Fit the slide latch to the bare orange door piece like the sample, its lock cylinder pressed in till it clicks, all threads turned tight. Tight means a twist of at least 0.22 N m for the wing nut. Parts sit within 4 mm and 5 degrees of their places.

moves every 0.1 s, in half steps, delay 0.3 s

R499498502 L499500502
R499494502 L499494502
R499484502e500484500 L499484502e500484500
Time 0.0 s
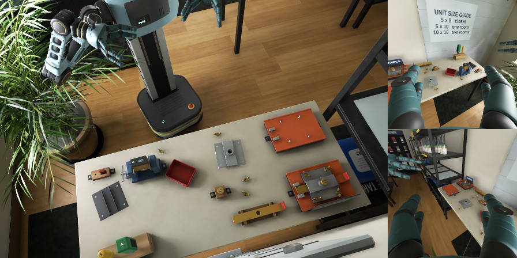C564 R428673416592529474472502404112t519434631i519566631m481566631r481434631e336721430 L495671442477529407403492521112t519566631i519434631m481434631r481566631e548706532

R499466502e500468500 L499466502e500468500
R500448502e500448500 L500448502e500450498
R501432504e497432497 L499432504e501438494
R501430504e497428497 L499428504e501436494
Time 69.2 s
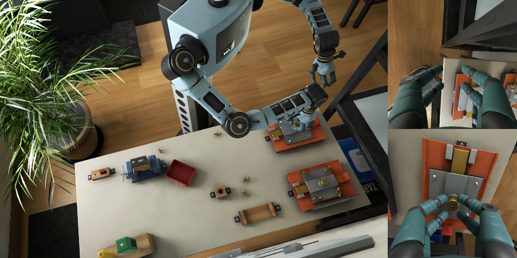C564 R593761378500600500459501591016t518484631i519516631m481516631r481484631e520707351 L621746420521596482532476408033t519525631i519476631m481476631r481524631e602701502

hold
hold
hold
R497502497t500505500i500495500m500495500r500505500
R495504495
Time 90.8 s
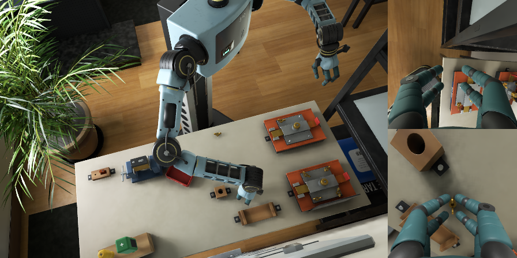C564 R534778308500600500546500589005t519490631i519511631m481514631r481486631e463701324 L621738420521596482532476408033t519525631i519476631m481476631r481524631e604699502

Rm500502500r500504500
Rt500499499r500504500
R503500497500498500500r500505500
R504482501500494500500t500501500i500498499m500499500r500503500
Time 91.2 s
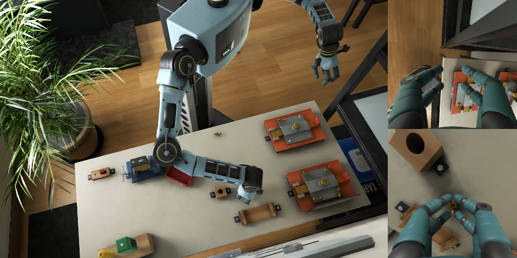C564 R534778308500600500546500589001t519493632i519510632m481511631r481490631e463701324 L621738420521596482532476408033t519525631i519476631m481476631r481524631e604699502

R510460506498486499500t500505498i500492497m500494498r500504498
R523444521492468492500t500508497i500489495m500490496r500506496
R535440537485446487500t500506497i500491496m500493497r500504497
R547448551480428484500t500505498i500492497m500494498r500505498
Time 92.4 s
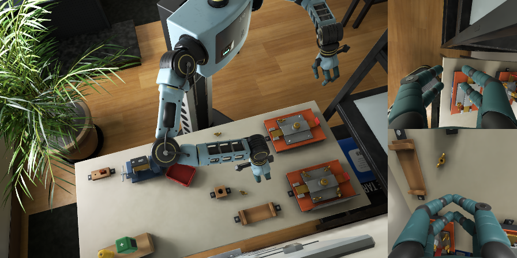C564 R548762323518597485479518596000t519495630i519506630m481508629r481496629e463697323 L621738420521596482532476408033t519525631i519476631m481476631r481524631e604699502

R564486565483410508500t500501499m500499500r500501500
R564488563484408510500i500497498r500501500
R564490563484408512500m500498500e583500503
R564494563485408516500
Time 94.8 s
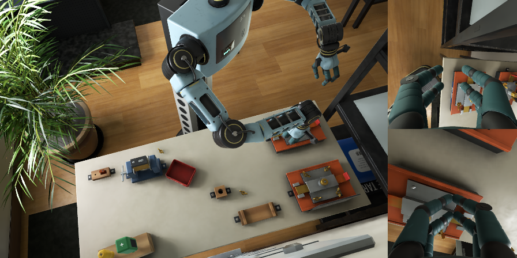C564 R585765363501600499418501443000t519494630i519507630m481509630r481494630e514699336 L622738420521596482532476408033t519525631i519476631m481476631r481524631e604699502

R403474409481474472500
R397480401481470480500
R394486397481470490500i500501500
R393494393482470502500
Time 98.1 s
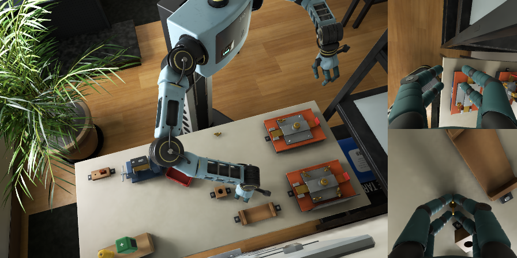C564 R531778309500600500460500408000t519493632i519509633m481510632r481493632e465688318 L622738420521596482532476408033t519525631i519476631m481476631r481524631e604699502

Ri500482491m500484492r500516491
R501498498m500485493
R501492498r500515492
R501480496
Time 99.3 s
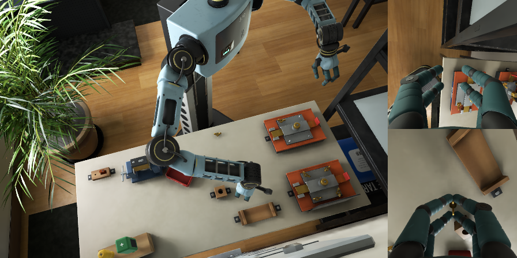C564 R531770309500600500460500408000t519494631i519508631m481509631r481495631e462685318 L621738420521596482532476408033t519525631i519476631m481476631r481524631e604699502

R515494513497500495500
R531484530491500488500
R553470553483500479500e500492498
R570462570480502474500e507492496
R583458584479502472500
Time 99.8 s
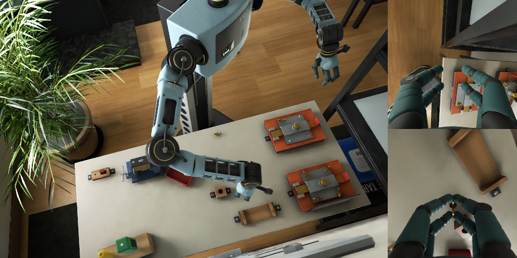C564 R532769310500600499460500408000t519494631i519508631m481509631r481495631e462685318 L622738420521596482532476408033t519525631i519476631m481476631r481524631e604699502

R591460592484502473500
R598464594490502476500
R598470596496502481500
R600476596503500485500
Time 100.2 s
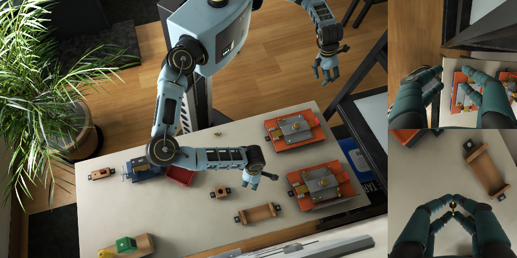C564 R541764319512599489459495409000t519494631i519508631m481509631r481495631e463684317 L621738420521596482532476408033t519525631i519476631m481476631r481524631e604699502

R601482598506500492500
R603488597511500502500
R603496597515502511500
R604504595518502523500
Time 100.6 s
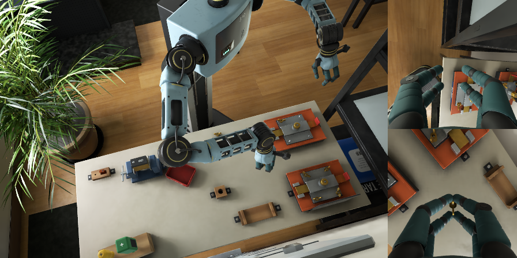C564 R556758334523596485458496409000t519494631i519508631m481509631r481495631e473688317 L622738420521596482532476408033t519525631i519476631m481476631r481524631e604699502

R601512592517502531500
R591526584516502533500
R576540571515502531500
R550548548511500522500
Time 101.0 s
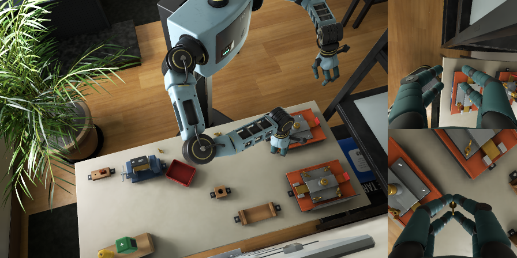C564 R572757350519598491457500410000t519494631i519508631m481509631r481495631e492693322 L621738420522596482532476408033t519525631i519476631m481476631r481524631e604699502

R526546525
R508534508
hold
hold
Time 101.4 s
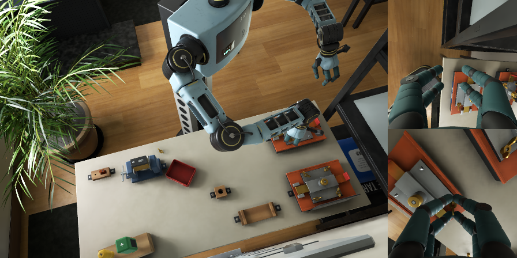C564 R585761362502600499456500410000t519494631i519508631m481509631r481495631e513696333 L622738420521596482532476408033t519525631i519476631m481476631r481524631e604699502

R501506498
hold
hold
R501504496
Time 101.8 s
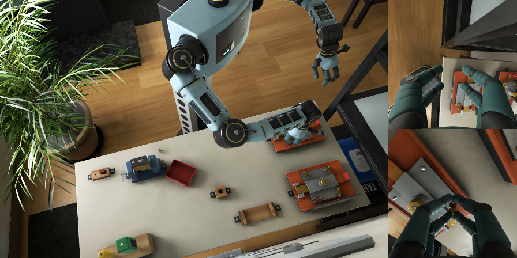C564 R585765363500600500457500410000t519494631i519508631m481509631r481495631e515697335 L621738420522596482532476408033t519525631i519476631m481476631r481524631e604699501

R501508496
R501512498
R502516500
R502516500
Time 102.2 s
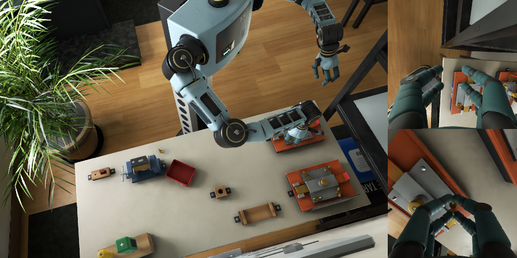C564 R586765363500600500457500410000t519494631i519508631m481509631r481495631e515697336 L622738420521596482532476408033t519525631i519476631m481476631r481524631e604699502

R501518498
R499516496
R499514496
hold
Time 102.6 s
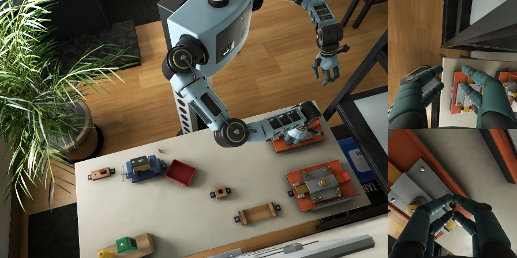C564 R586767364500600500457500410000t519494631i519508631m481509631r481495631e515698336 L622738420521596482532476408033t519525631i519476631m481476631r481524631e604699502

hold
Rt499510495m500484492
R501504496500500500500
L501502494
hold
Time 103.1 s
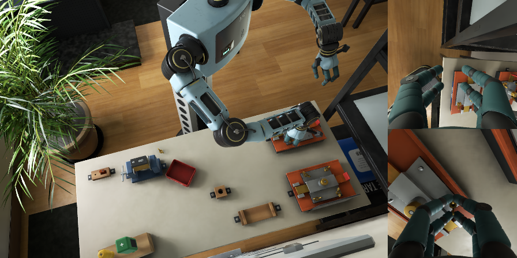C564 R586768364501600500457500410000t519495631i519508631m481509631r481495631e515698336 L621738420522596482532476408033t519525631i519476631m481476631r481524631e604699501

hold
L501502496
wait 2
R501504496500516502500
R501506496502538501500
R503506495502560501500
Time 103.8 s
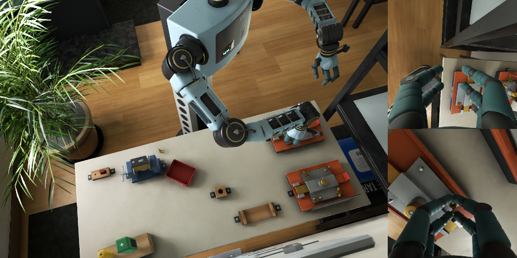C564 R586768364501600499457500410000t519494631i519508631m481509631r481495631e515698336 L621738420522596482532476408033t519525631i519476631m481476631r481524631e604699501

R503506495502572501500
R503506495500592502500
R503506495500614502500
R503506495500634502500
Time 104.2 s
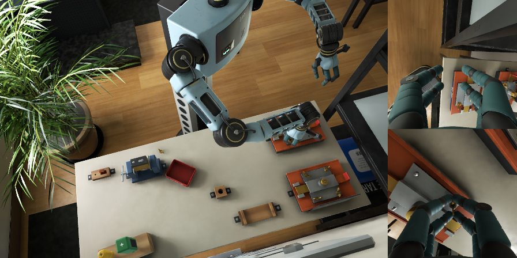C564 R586768364501600500440500420000t519494631i519508631m481509631r481495631e515699337 L621738420522596482532476408033t519525631i519476631m481476631r481524631e604699501

R501506496502646500500
R501506496502652500500
R501506494502654500500
R501506494502654500500
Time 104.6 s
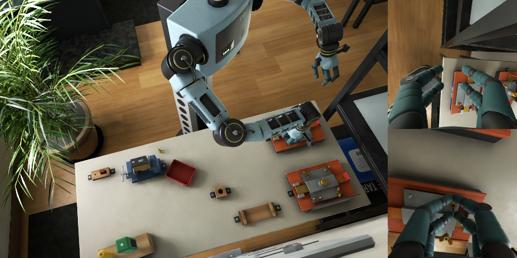C564 R586768363500600499406500467000t519494631i519508631m481509631r481495631e514701338 L621738420522596482532476408033t519525631i519476631m481476631r481524631e604699501

R501506496502654500500e498530525
R501506496500654500500
R499506496502652500500
R501504496502622500500
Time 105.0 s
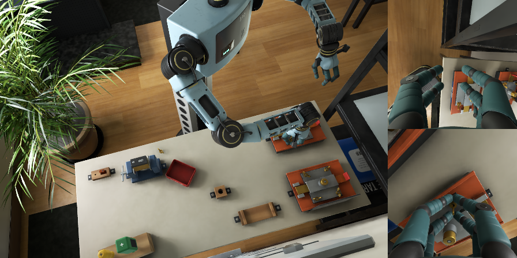C564 R586768363500600500411501546000t519494631i519508631m481509631r481495631e513704339 L621738420521596482532476408033t519525631i519476631m481476631r481524631e604699501

R501500496502578500500
R501498496
hold
hold
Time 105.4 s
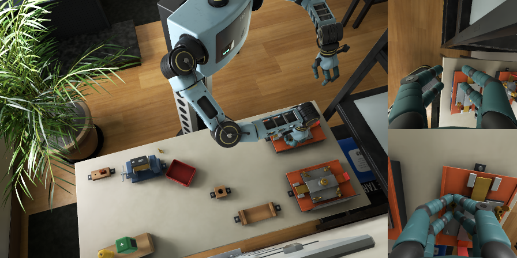C564 R586768363500600500460500592000t519494631i519508631m481509631r481495631e512708342 L621738420521596482532476408033t519525631i519476631m481476631r481524631e604699501

hold
hold
R500502498500500500500t500510496m500483491
hold
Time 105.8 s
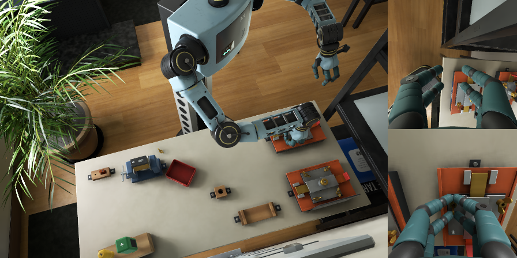C564 R586768363500600500476500597000t519494631i519508631m481509631r481495631e511709343 L621738420521596482532476408033t519525631i519476631m481476631r481524631e604699501

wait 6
Rt500509496i500485493m500485492r500513493
Rt500504499i500494498m500494498r500505498
Rt500499500i500501500m500501500r500499500
Rt500497500i500503500m500503500r500497500
Rt500495500i500505500m500505500r500496500
Rt500492499i500507499m500508499r500492499
Ri500505500m500505500r500493500
Rt500496500m500501500
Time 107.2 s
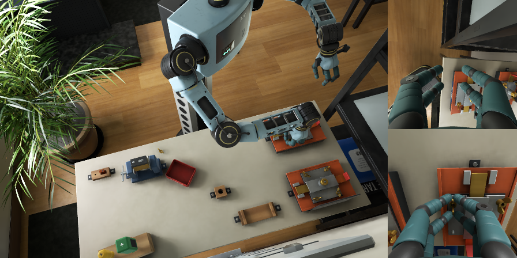C564 R586768363500600500476500597001t519492631i519509632m481511631r481493631e511709343 L621738420521596482532476408033t519525631i519476631m481476631r481524631e604699501

R501502496
R498482492500500498500
R495456487499500496500t500501500
R481426470494500491500
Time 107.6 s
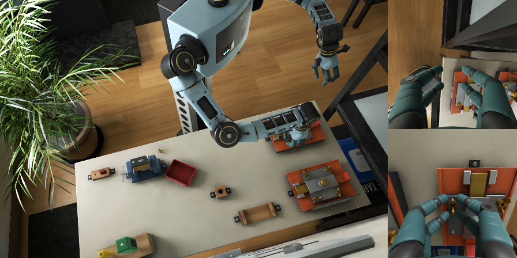C564 R586768363500600500476500597014t519485631i519515631m481516631r481486631e511709343 L621738420521596482532476408033t519525631i519476631m481476631r481524631e604699501

R465406446489500486500
R448396426485500479500
R437394412482500475500
R431398405480500476500
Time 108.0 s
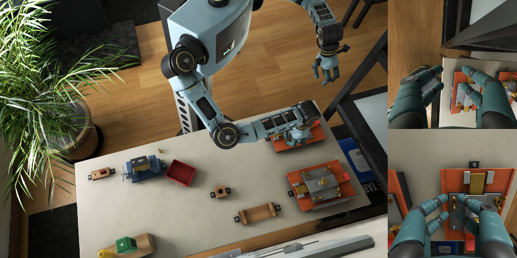C564 R585763362502600499476502597014t519485631i519515631m481515631r481485631e510708340 L621738420521596482532476408033t519525631i519476631m481476631r481524631e604699501

R428402402481500480500
R428406400482500484500
R427408396483500490500
R426410394487500495500
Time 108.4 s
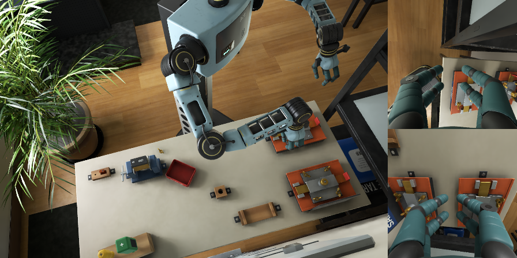C564 R577746350514598490477513596014t519485631i519515631m481515631r481485631e497704329 L621738420521596482532476408033t519525631i519476631m481476631r481524631e604699501

R425414390488502501500
R425416388491502504500
R423420387491502506500
R422424385492502508500
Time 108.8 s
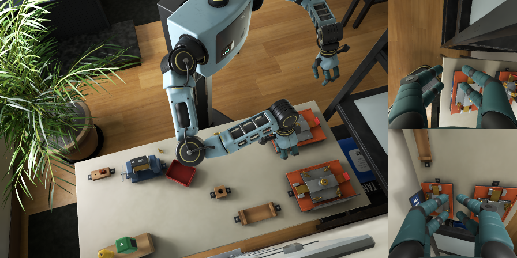C564 R566731334522596481478524595014t519485631i519515631m481515631r481485631e482696321 L621738420521596482532476408033t519525631i519476631m481476631r481524631e604699502

R420426385
R420432383493502506500
R419436381
R420444383495502503500
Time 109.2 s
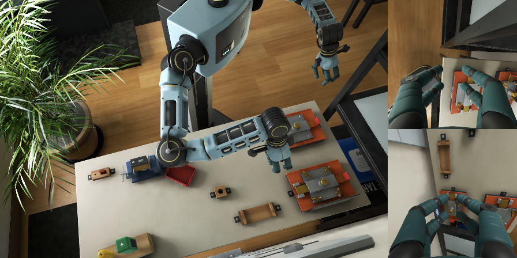C564 R554718317520595476478528593014t519485631i519515631m481515631r481485631e470688318 L621738420521596482532476408033t519525631i519476631m481476631r481524631e604699502

R423450388495500503500
R438460408
R453472429497500503500
R471484455
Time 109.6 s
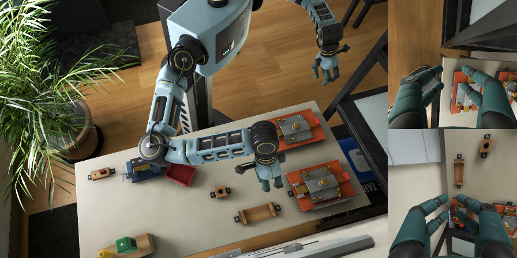C564 R541707300518595473478530593014t519485631i519515631m481515631r481485631e459680317 L621738420521596482532476408033t519525631i519476631m481476631r481524631e604699502

hold
R495500487
hold
hold
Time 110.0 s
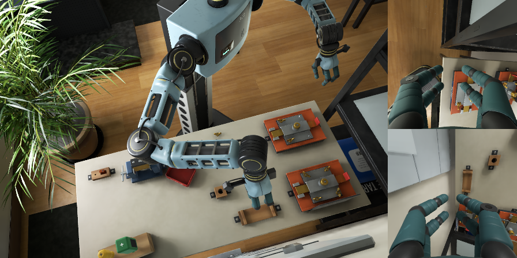C564 R533701288517594472478532592014t519485631i519515631m481515631r481485631e454676318 L621738420521596482532476408033t519525631i519476631m481476631r481524631e604699502

hold
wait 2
B500500499
B499500494
B497499485
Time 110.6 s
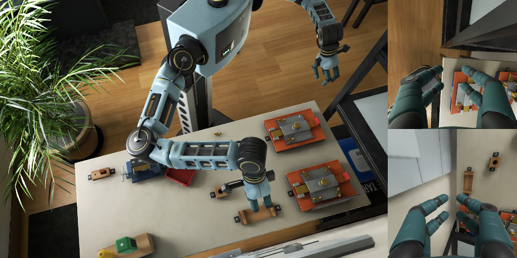C564 R532701286516594471478532592014t519485631i519515631m481515631r481485631e453675318 L621738420521596482532476408033t519525631i519476631m481476631r481524631e604699502

B495499476
B493499467
B492498458
B490498450
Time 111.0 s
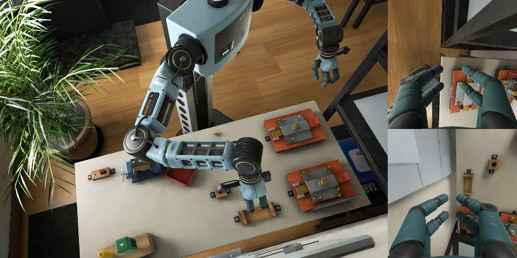C564 R529701286515594471480532592014t519485631i519515631m481515631r481485631e451675319 L621738418521596482530476408033t519525631i519476631m481476631r481524631e604699500

B489498443
B487498437
B486497431
B485497426
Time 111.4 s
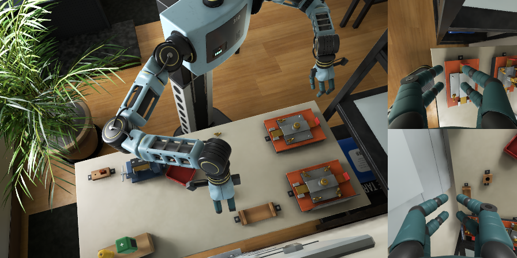C564 R504701285512594469492532594014t519485631i519515631m481515631r481485631e434675327 L613738403518596479517476404033t519525631i519476631m481476631r481524631e608699489

B484498421
B483498418
B483497415
B483497414
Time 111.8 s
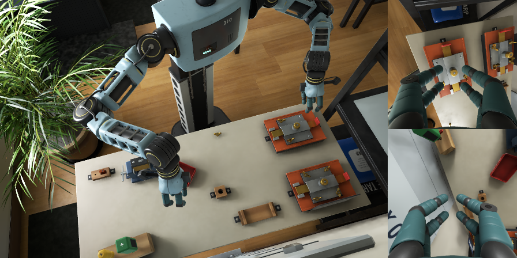C564 R468701291505594467511532594014t519485631i519515631m481515631r481485631e409675345 L598738384514596476498476403033t519525631i519476631m481476631r481524631e610699470

B483497414
B483497415
B483497416
B483498418
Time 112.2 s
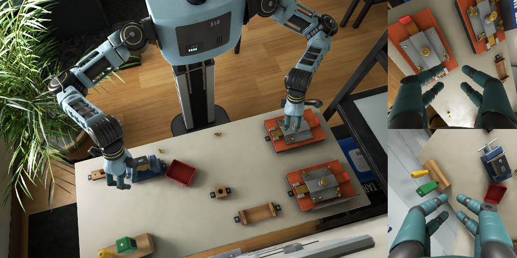C564 R426702305497594467534532588014t519485631i519515631m481515631r481485631e382675374 L575739364508596474474476406033t519525631i519476631m481476631r481524631e609698447

B484498422
B485498426
B486497432
B487498438
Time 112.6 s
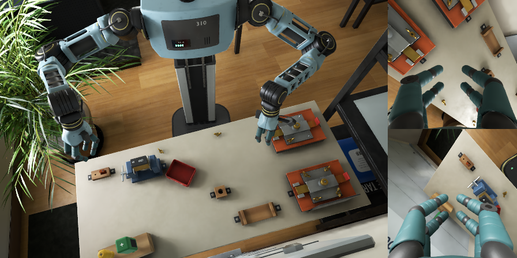C564 R394701328490594468552532579014t519485631i519515631m481515631r481485631e364675408 L552738354502596472455476414033t519525631i519476631m481476631r481524631e602697425

B489498445
B491498451
B492498460
B494499469
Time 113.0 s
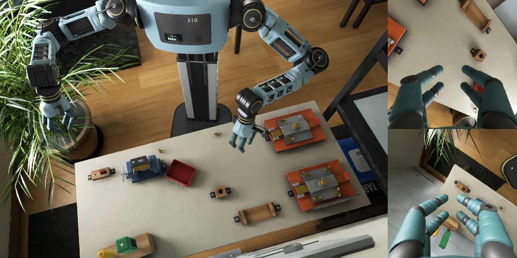C564 R366702356484594472568532566014t519485631i519515631m481515631r481485631e355675438 L527739347496596473437476426033t519525631i519476631m481476631r481524631e592697408

B495499478
B497499486
hold
hold
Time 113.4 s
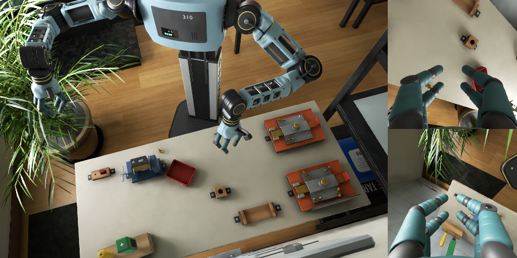C564 R356702372481594473574532559014t519485631i519515631m481515631r481485631e353675457 L515738347493596473430476433033t519525631i519476631m481476631r481524631e585697399

hold
R502498501
hold
hold
